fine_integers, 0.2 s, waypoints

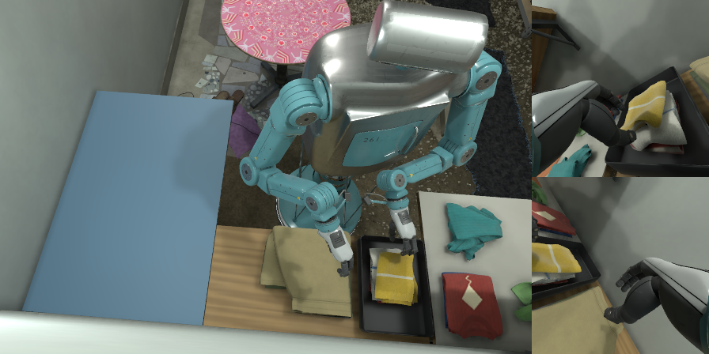R 406 -197 228, 20 3 -98, 96 17 20, 46, tips 15 16 124, 21 78 125, 4 77 125. L 394 38 127, 41 2 -91, -90 -15 -41, 44, tips 15 -17 124, 21 -76 125, 4 -76 125. Base. Camera 525 -456 1213, -39 11 -92, 23 97 2
40553,-19651,22841,19303,22932,2342,4617,1501,1617,12449,2091,7755,12509,429,7713,12525,39429,3760,12694,-21428,18260,-4422,4441,1513,-1688,12434,2081,-7637,12527,424,-7620,12494,0,0,0

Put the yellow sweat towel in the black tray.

40567,-19649,22860,19303,22931,2343,4614,1500,1639,12480,2059,7745,12585,461,7739,12567,39067,3910,14495,-21293,18833,-3716,4451,1485,-1657,12453,2089,-7677,12529,425,-7613,12498,-2,-15,-3
